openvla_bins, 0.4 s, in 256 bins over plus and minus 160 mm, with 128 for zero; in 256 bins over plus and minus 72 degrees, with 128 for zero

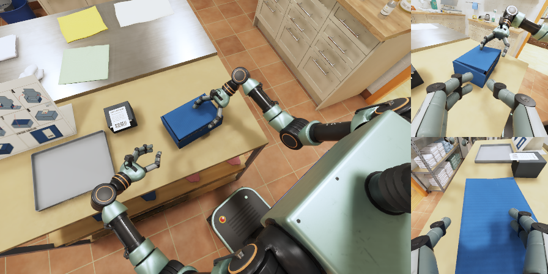R -9 -97 909, -67 65 37, -54 -76 36, 106, tips 0 -61 146, 12 60 147, -12 64 146. L -200 58 773, 47 -54 70, 87 42 -26, 24, tips 0 21 145, 12 -20 147, -12 -20 146. Base. Camera 1780, 2 -41 -91

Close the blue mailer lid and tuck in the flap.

128 129 130 124 130 127 205 128 128 128 128 128 128 128 125 128 128 128 128 128 128 128 48 128 128 128 128 128 128 128 128 128 128 128 128
